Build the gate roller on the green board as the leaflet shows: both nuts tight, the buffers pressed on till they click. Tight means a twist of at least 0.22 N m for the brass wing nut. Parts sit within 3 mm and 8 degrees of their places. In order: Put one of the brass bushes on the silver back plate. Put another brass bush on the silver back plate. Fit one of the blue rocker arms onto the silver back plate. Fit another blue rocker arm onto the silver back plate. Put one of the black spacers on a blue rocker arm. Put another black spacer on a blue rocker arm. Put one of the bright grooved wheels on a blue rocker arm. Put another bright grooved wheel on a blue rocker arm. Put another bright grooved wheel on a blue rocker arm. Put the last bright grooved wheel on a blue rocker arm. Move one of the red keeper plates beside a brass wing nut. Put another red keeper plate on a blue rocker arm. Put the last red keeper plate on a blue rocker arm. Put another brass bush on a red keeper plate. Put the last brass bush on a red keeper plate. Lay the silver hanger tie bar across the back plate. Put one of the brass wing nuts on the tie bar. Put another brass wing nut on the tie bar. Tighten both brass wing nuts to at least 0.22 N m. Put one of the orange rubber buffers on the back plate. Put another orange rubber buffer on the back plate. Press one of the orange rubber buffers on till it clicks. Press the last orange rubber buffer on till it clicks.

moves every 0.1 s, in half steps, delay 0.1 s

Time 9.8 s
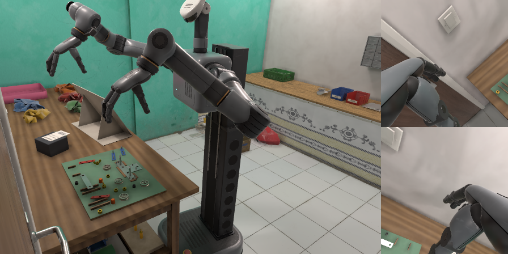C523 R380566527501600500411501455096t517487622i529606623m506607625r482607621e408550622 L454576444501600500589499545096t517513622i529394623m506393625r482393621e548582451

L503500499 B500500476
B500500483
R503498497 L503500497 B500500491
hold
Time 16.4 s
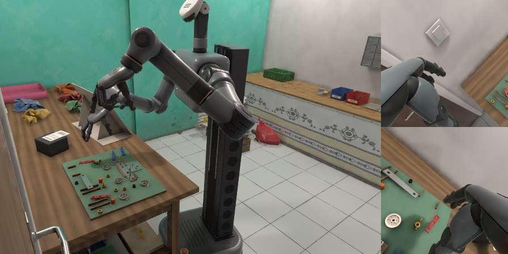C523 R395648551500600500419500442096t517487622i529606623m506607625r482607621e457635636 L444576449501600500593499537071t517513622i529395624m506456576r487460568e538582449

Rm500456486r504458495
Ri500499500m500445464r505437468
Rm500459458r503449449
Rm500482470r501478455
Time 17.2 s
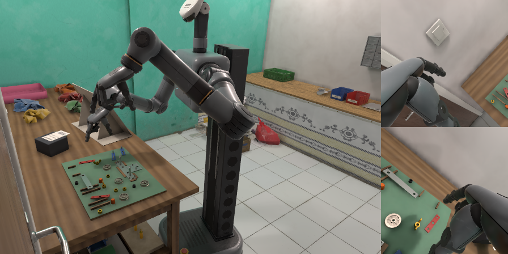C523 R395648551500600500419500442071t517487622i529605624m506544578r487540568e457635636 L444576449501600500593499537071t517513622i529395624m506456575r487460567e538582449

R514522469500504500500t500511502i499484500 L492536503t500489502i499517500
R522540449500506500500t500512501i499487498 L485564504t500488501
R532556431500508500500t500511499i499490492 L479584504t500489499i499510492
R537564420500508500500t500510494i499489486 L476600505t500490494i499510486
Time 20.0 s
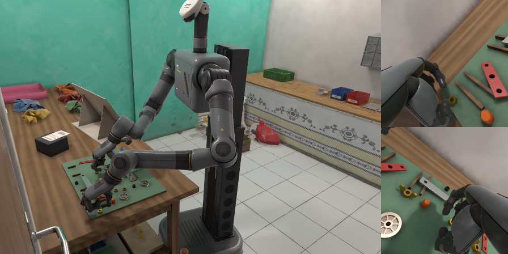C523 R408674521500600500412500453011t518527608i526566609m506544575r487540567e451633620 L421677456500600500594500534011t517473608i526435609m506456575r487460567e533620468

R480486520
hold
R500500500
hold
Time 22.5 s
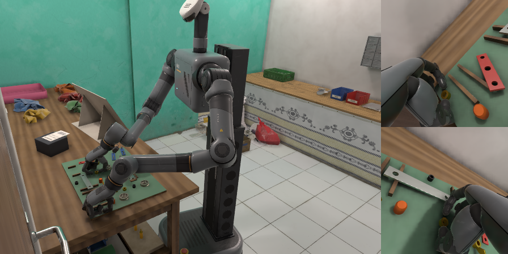C523 R398683524501600500402501478011t518527607i526566609m506544575r487540567e450632616 L422683457501600500594499535011t518473608i526435609m506456575r487460567e533622470

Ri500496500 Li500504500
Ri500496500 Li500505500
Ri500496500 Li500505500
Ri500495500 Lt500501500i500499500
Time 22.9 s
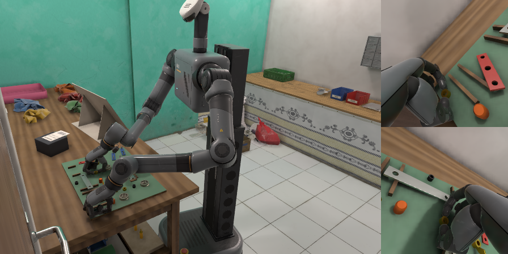C523 R397683524501600500402501478005t518532607i525562609m506544575r487540567e450633616 L422683456501600500594499535004t518468608i525439609m506456575r487460567e533622470

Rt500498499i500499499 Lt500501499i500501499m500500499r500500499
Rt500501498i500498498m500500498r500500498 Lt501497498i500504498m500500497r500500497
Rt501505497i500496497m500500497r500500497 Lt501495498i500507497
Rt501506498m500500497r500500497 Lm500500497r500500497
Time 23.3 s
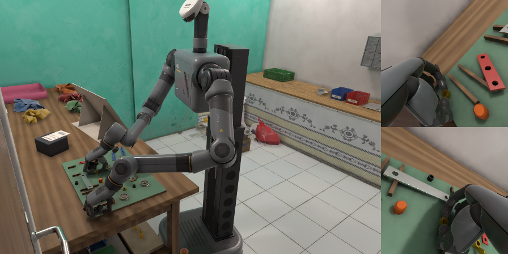C523 R397683524501600500402501478004t518531607i525559608m506544574r487540566e450633616 L422684456501600500594499535004t518469607i525441608m506456574r487460566e533622470

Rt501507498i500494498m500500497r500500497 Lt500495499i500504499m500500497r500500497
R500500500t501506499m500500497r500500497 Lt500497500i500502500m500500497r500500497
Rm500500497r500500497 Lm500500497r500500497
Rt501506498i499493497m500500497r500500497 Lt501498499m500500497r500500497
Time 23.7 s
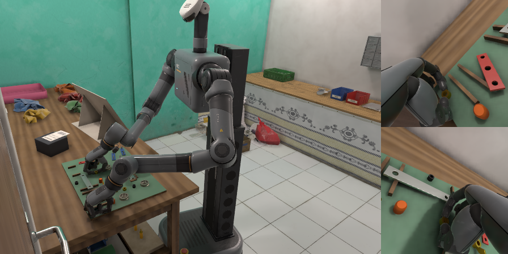C523 R397683524501600500402501478002t517533606i525559608m506544570r487540562e450633616 L422683456501600500594499535003t517468607i525442609m506456570r487460562e533622470

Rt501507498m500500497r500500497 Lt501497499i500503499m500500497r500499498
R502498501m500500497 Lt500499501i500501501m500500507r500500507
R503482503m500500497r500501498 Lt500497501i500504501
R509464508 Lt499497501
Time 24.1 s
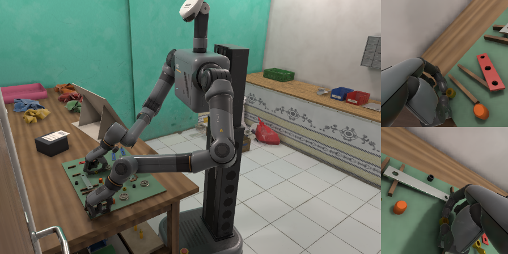C523 R398682524501600500402501478002t517533607i525558609m506544566r487540559e450633616 L422683456501600500594499535000t518465607i525445608m506456568r487460561e533622470

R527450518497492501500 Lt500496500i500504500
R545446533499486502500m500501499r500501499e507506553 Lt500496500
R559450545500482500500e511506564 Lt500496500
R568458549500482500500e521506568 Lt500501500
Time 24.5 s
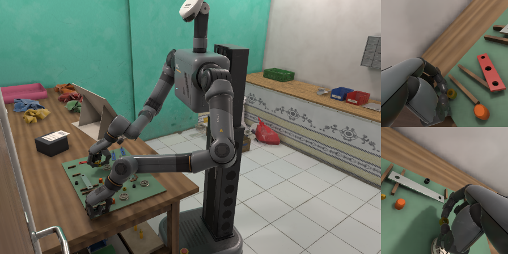C523 R403673528500600499404500473002t517533607i525559609m506544564r487542557e451633622 L422683456501600500594499535000t518461607i524448609m506456575r487460567e533622470

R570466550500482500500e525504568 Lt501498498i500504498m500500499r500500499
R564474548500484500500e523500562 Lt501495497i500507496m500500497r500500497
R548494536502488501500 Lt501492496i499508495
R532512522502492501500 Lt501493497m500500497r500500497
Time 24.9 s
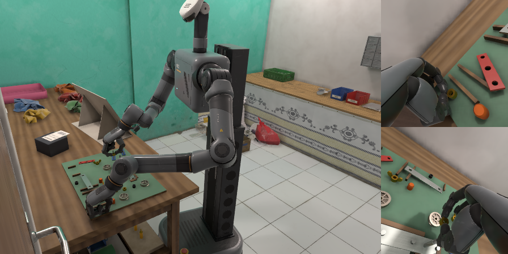C523 R417665539499600498408499461002t517533607i525559609m506545564r487542557e455634637 L422683456501600500594499535000t518461607i524450608m506456574r487460566e533622470

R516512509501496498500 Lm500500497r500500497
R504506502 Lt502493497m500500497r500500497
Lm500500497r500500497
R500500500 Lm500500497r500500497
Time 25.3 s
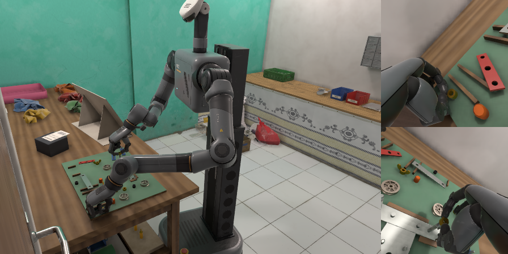C523 R421667542500600499410499457002t517533607i525559609m506545564r487542557e458634641 L422683456501600500594499535000t517460607i524451608m506456570r487460562e533622470

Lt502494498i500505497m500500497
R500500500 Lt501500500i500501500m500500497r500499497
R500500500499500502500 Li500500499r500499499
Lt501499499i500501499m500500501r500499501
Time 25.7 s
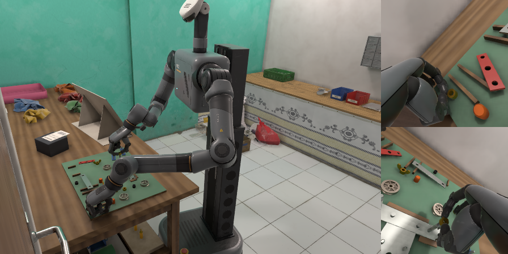C523 R421667542500600499409499457002t517533607i525559609m506545564r487542557e457634641 L422683456501600500594499535000t517460607i524450608m506456566r487459558e533622470

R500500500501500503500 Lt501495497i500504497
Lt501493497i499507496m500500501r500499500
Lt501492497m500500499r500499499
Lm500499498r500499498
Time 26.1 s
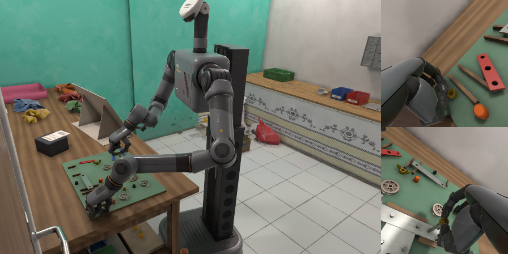C523 R421667542498600499410498457002t517533607i525559609m506545564r487542557e458634641 L422683456501600500594499535000t517460606i524450608m506456567r487458559e533622470

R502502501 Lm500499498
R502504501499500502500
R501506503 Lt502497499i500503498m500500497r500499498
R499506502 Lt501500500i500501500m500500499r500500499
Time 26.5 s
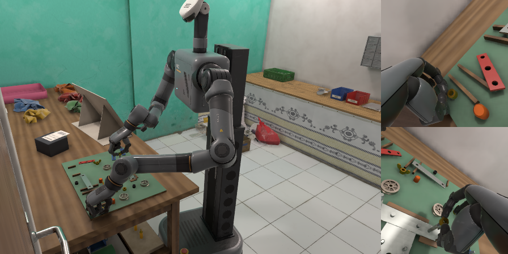C523 R421667542497600499410497457002t517533607i525559609m506545564r487542557e458634641 L422683456501600500594499535000t516459607i524450608m506455564r486457557e533622470

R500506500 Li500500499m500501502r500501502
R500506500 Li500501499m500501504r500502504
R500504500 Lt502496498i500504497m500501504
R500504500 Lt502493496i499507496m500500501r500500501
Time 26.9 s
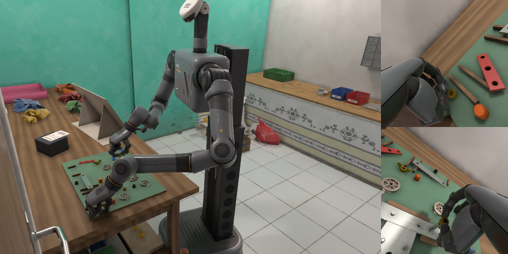C523 R421669542497600499410497457002t517533607i525558609m506545564r487542557e458634642 L422683456501600500594499535000t516460607i524449608m506456566r487458559e533622470

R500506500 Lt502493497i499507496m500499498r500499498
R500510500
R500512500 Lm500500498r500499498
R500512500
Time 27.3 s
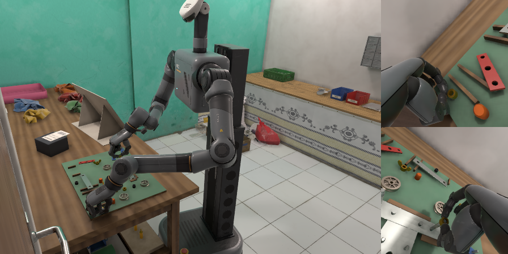C523 R421670542497600499410497457002t517533607i525558609m506545564r487542557e458634642 L422683456501600500594499535000t516459607i524450608m506455565r487458558e533622470

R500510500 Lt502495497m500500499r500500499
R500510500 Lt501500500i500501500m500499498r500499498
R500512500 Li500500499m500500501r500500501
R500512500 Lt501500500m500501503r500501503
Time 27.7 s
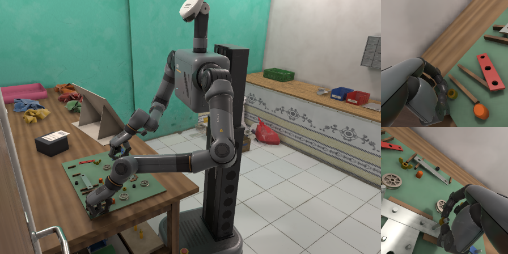C523 R421673542497600499410497457002t517533607i525558609m506545564r487542557e459635642 L422683456501600500594499535000t516460607i524450608m506455563r486457556e533622470

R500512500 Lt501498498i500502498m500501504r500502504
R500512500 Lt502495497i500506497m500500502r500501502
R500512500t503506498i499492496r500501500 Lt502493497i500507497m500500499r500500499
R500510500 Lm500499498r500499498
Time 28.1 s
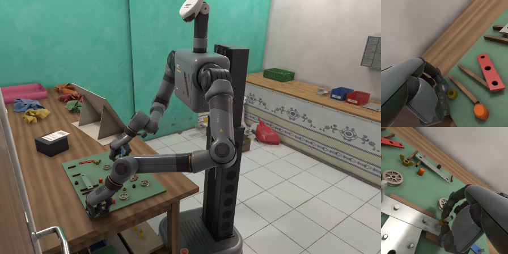C523 R421675542497600499410497457002t517533607i525558609m506545564r487542557e460635642 L422683456501600500594499535000t516460606i524451608m506456567r487458560e533622470

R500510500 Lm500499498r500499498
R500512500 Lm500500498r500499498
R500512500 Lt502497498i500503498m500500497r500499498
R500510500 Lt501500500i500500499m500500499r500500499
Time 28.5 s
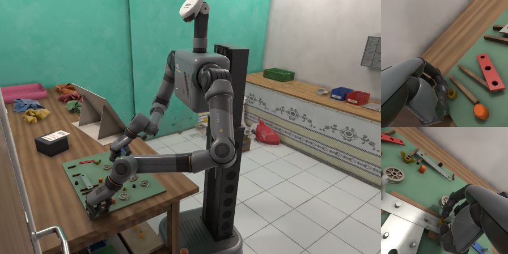C523 R421678542497600499410497457002t518533607i525558609m506545564r486543557e460635642 L422683456501600500594499535000t516459607i524451608m506455564r486457557e533622470

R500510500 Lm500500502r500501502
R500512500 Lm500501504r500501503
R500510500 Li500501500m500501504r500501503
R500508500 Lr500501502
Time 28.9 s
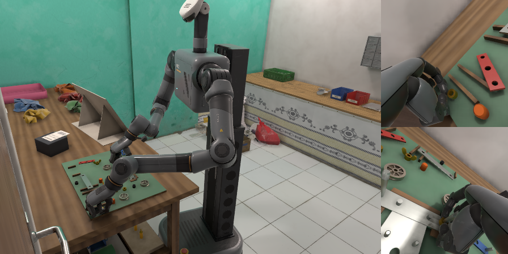C523 R421680542497600499410497458002t518532607i525558609m506545564r486543557e461635642 L422683456501600500594499535000t516460607i524450608m506456566r487458559e533622470

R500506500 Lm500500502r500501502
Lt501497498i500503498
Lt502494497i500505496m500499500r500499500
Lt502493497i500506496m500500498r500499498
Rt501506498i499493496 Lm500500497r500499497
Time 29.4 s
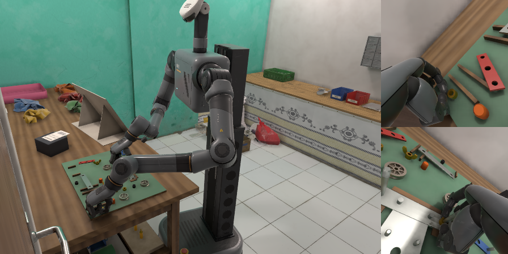C523 R421681542497600499410497457002t518532607i525558609m506545564r486543557e461635642 L422683457501600500594499535000t516459606i524450608m506456568r487458560e533622470

Rt501503499i500497498 L502486505i500506497m500500497
Rt500499500i500501500 L503466512i499507497r500499498
L511456535500502500500t502497499i500503499m500500497r500499498
L520458565t501500500i500500499m500499499
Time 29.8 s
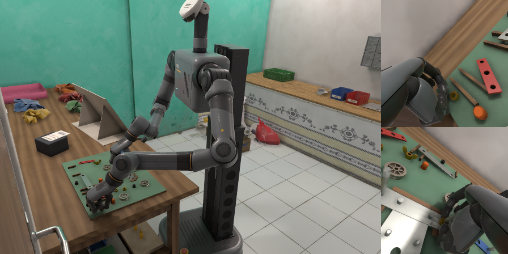C523 R421681542497600499410497457004t517532607i525559609m506545564r486543557e461635642 L422679458501600500594499535000t516459607i524451608m506456565r486457557e534621469

R498486506t500499500 L526466585500504500500m500500501r500501501
R493466512500504500500t500497500i500502500e492494509 L528476595500506500500t501500499i500500499m500500504r500501503
R479460532500514500500t500493501i501508500m500499504r500499503e495492517 L529482600m500501504r500501504
R463470554501526498500t500494501m500499507r500499505e503494523 L529484600501504498500r500501503
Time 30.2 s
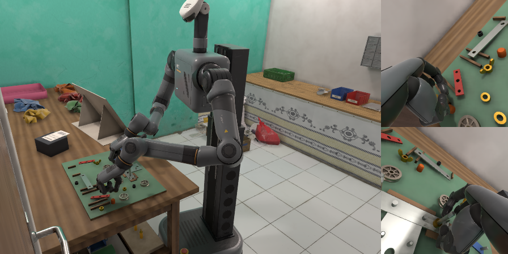C523 R420677543497600498409497460007t517530607i525560609m506545564r486543557e460635643 L428672477500600500595500532000t516460607i524449608m506456566r487458558e539622472

R455484568500534496500t500498500i500505500m500499507r500499505 L529484600501504498500
R453496573500536496500i500501500m500500506r500499505 L529482600500506500500t501499500i500501500m500500501
R459506563502530496500t500501500m500500504r500499505 L529484598
R469512546502520496500m500500503r500499504 L527484593501504498500
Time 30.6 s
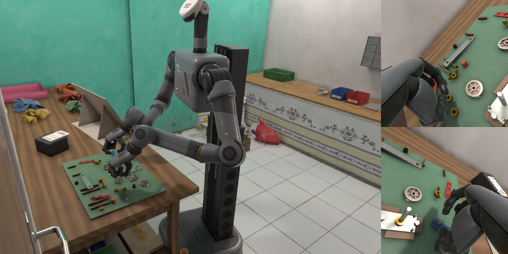C523 R410674558500600499402500483013t517526607i526567609m506544573r487541563e462634648 L434668499500600500596500529000t516460607i524449608m506456568r487459561e542627478

R482512527501512498500 L523492578501504498500e496514520
R493506512 L516502557
L510506533
L503504512
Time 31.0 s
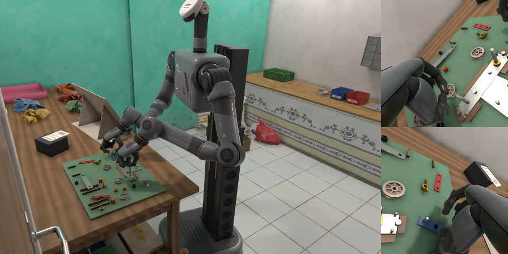C523 R407676563501600499401501490013t517526608i526567609m506544575r487541566e464633650 L438667514501600500596499527000t516460607i524449608m506456568r487459561e542630483

hold
hold
L497494481500508500500
L497492462500516500500
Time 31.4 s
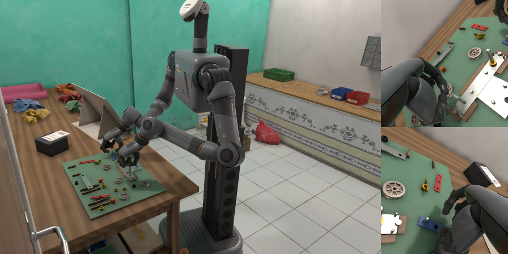C523 R407676563501600499401501490013t517526608i526567609m506544575r487541566e464633650 L438667514501600500596499527000t516460607i524449608m506456568r487459561e542631483

L496504448500526500500
L495524441500534500500
L493534436500538500500
L492534438500538500500
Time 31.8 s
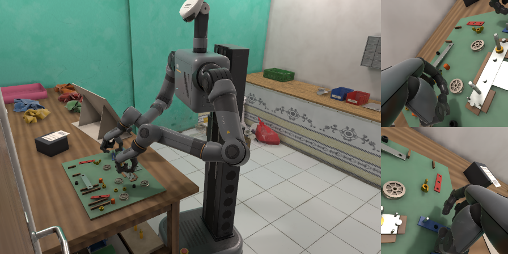C523 R407676563501600499401501490013t517526608i526567609m506544575r487541566e464633650 L437670503501600500600499506000t516460607i524449608m506456568r487459561e545623474

L494534449500532500500t501502500i500497500m500500502r500500502
L495532461502526501500t501509501i501490501m500500504r500501504
R500500500 L499522478502514501500t500513501i501485501m500500506r500501505
Lr500501504
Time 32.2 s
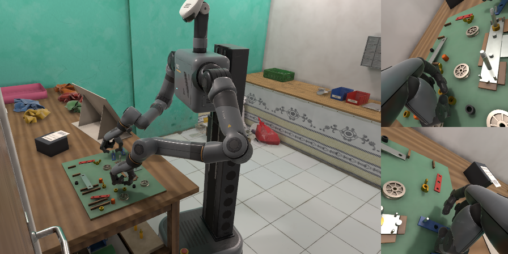C523 R407676563501600499401501490013t517526608i526567609m506544575r487541566e464633650 L436677492501600500599499484000t517465607i525443609m506456571r487460564e544614465

Lt500506500
Lt501501500r500500501
hold
hold
R500508500 L502508501
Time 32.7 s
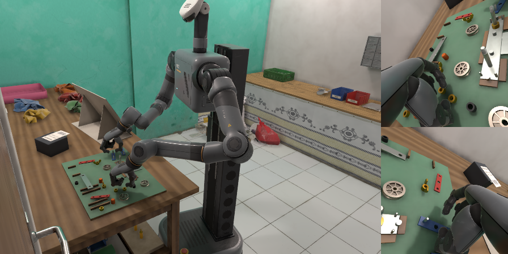C523 R407676563501600499401501490013t517526608i526567609m506544575r487541566e464634650 L436677492501600500599499484011t517473608i526434609m506456575r487460567e544613464

R500518500502500501500 L501514503
R500524500 L499520502
R500526500e499498502 L500522500
R500522500e498498504 L500520500
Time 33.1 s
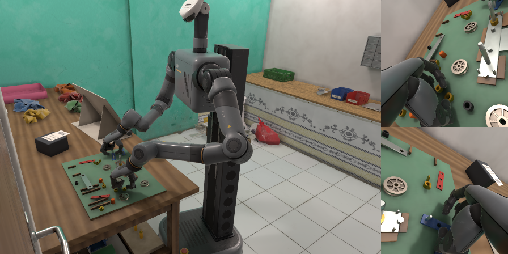C523 R407680562501600500401501490013t517526608i526567609m506544575r487541566e464634649 L436681492501600500599499484011t517472608i526434609m506456575r487460567e544614465

R500518500 L500516500
L500508500
hold
Rt500502500i500497500 Lt500497500i500503500
Rt500504500i500495500 Lt500495500i500505500
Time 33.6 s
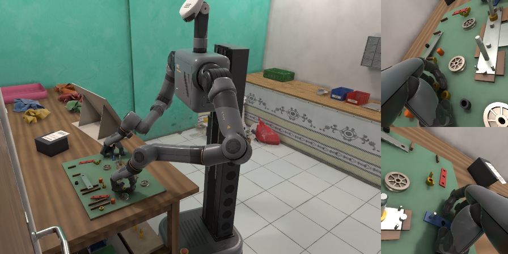C523 R407682562501600500401501490012t517526607i526567609m506544575r487541566e464634650 L436683492501600500599499484011t517472608i526434609m506456575r487460567e544616466

Li500505500
Ri500495500 Li500505500
Rt500498500i500495500 Li500505500
Ri500495500 Li500503500
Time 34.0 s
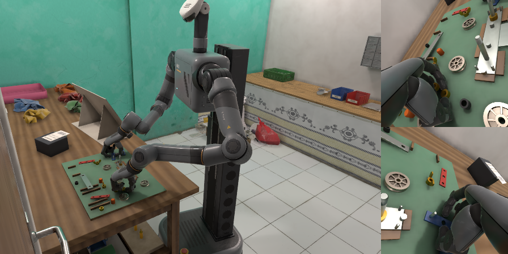C523 R407682562501600500401501490007t517529608i525562609m506544575r487541566e464634650 L436683492501600500599499484004t518468608i525439609m506456575r487460567e544616466

Ri500495500 Lt500502499i500502499
Ri500495500 Lt501499498i500503497m500500498r500500498
Rt500501500i500499499 Lt501497498i500504497m500500497r500500497
Rt501504499i500498498m500500498r500500498 Lm500500497r500500497
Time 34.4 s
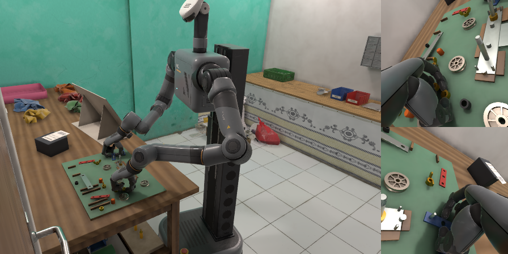C523 R407682562501600500401501490007t517527607i525557609m506544575r487541566e464634650 L436683492501600500599499484004t517469607i525441609m506456574r487460566e544616466

Rm500500497r500500497 Lt500495499i499504499m500500497r500500497
Rt501504499i500497498m500500497 Lm500500497r500500497
Rt500503499i500496498m500500497r500500497 Li500505499m500500497r500500497
Rm500500497r500500497 Lm500500497r500500497
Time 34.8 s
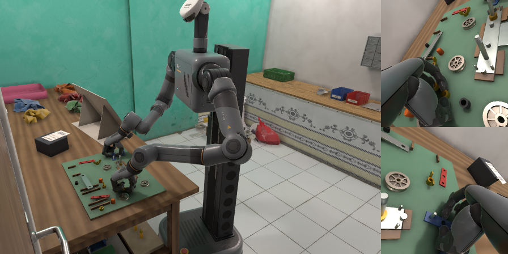C523 R407682562501600500401501490005t517529607i525558609m506544572r487541564e464634650 L436683492501600500599499484002t517468607i525442609m506456570r487460562e544616466

Rm500500497 Lt501495499m500500497r500500497
L499498502t501495498m500500497
Rm500500498r500501499 L501484507500496500500
L502466516500492500500i500505497m500500497r500499499
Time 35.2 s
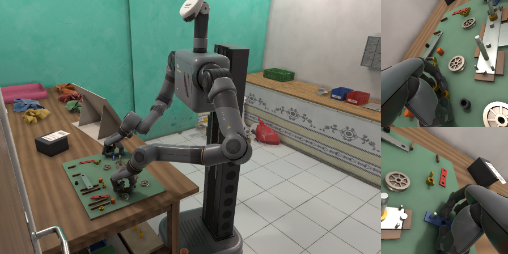C523 R407682562501600500401501490005t517529607i525558609m506544568r487541561e464634650 L436683492501600500599499484002t517468607i525442609m506456566r487460559e544616466

L503458534500482500500
L503456549500472500500
L503456558499468502500t502495498m500499499r500499499
L504460561499468502500
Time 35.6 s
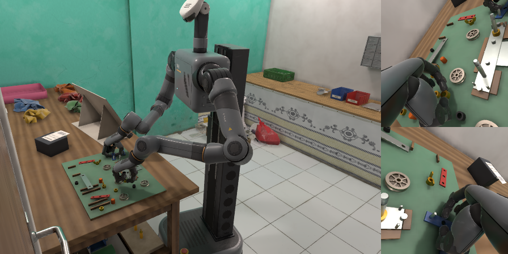C523 R407682562501600500401501490005t517529607i525558609m506544567r487542560e464634650 L437675499500600500600500496002t517468607i525442609m506456564r487459558e546620471

L506462561499468502500
L506468561500470500500
L503486549500478500500
L500506535500486500500
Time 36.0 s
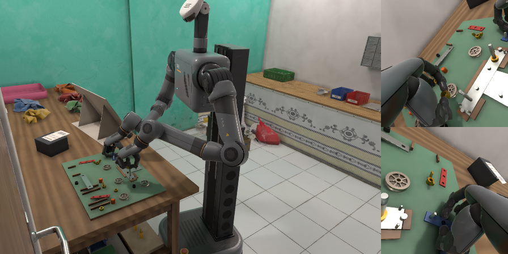C523 R407682562501600500401501490005t517529607i525558609m506544567r487542560e464634650 L438667512499600500598501520003t517468607i525442609m506455563r487458557e545629482

L501510518
L501504507500498500500
hold
hold
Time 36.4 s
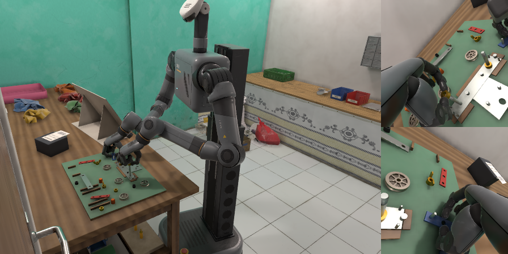C523 R407682562501600500401501490005t517529607i525558609m506544567r487542560e464634650 L438667517499600500596501526003t517468607i525442609m506455563r487458557e543632487

L498502499t501494498i499506497r500499500
L498504499t501493497i499507496
L498506499499500502500
L498506499t502493497
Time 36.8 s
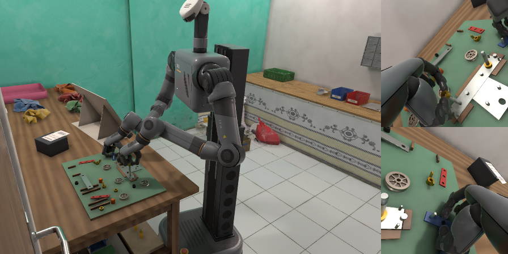C523 R407682562501600500401501490005t517529607i525558609m506544567r487542560e464634650 L438668517499600500596501526003t517468607i525442609m506455563r486457557e543632487

L500506500
L500506500
L500506500e501496494
L498506499
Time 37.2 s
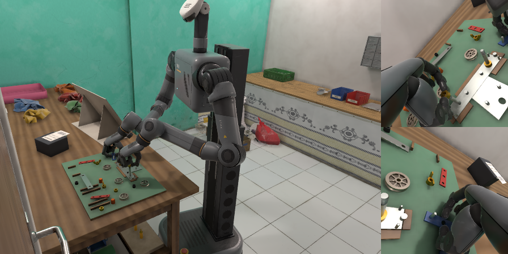C523 R407682562501600500401501490005t517529607i525558609m506544567r487542560e464634650 L438669517498600500596502526003t517468607i525442609m506455563r486457557e544632487

L498506499
L500508500
L500510500
L500512500
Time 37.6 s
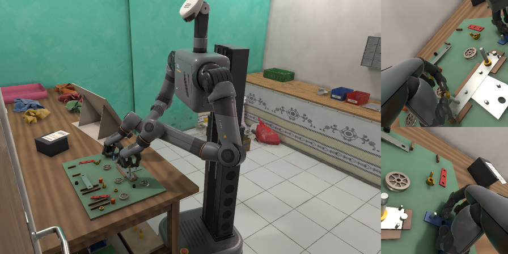C523 R407682562501600500401501490005t517529607i525558609m506544567r487542560e464634650 L438671517498600500596502526003t517468607i525442609m506455563r486457557e544632487

L500512500
L500510500
L498510499
L498512499
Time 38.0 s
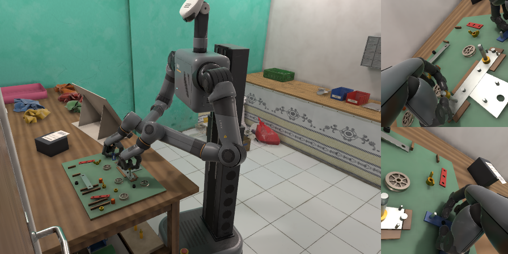C523 R407682562501600500401501490005t517529607i525558609m506544567r487542560e464634650 L438673517498600500596502526003t517468607i525442609m506455563r486457557e544632487

L500512500
L500512500
L500510500
L500510500
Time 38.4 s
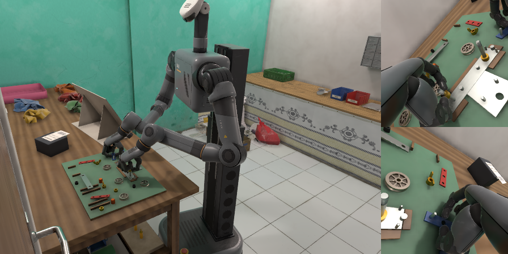C523 R407682562501600500401501490005t517529607i525558609m506544567r487542560e464634650 L438676517498600500596502526003t517468607i525442609m506455563r486457557e545632487

L500512500
L500512500
L500512500
L500512500
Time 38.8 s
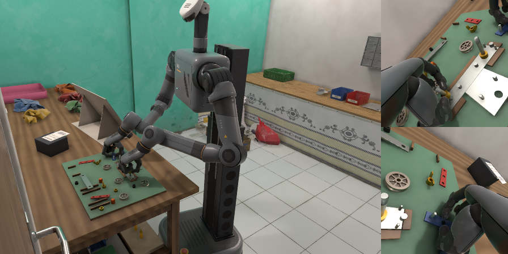C523 R407682562501600500401501490005t517529607i525558609m506544567r487542560e464634650 L438678517498600500596502526003t517468607i525442609m506455563r486457557e545632488

L500512500
L500512500
L498512499
L498510499
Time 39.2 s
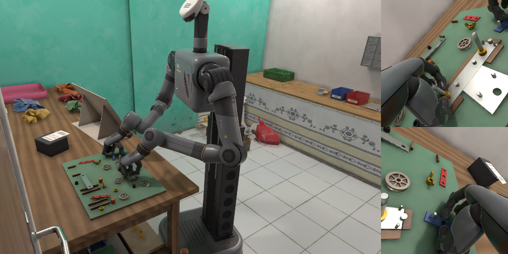C523 R407682562501600500401501490005t517529607i525558609m506544567r487542560e464634650 L438680517498600500596502526003t517468607i525442609m506455563r486457557e545632488

L500508500
hold
hold
hold
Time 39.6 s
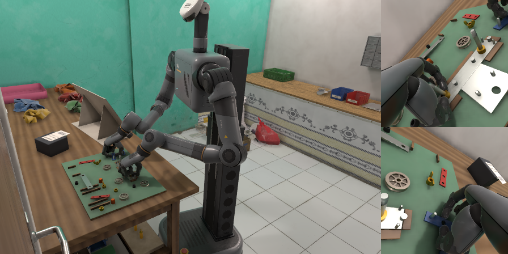C523 R407682562501600500401501490005t517529607i525558609m506544567r487542560e464634650 L438682517498600500596502526003t517468607i525442609m506455563r486457557e545633489

R497500501 L498502499t501496499i500504498
R497494501 Lt501500500i500501500
R497474501 Lt500501500i500499500
R501452498 L501496498
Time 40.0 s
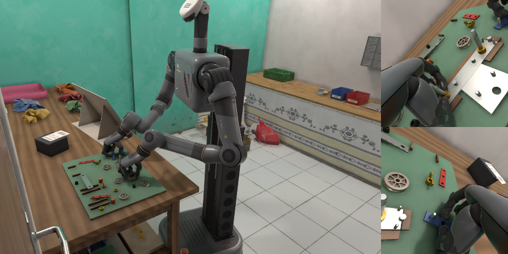C523 R407682563501600500401501490005t517529607i525558609m506544567r487542560e464634650 L438682517498600500596502526004t517468607i525442609m506455563r486457557e545633489

R507428488500496500500t501505498i499494498m500501499r500500498 L504478495500502500500t500501500i500499500
R516418474500492500500m500501498e480500485 L508458486500510500500t500501500i500498500
R534438447500488500500e479506467 L515448465500530500500t500505500i501493499m500501503r500501502
R551470424500484500500i499494497m500500498r500501498e483512449 L523450447498552499500t500503500i501494500m500500506r500501505e521418396
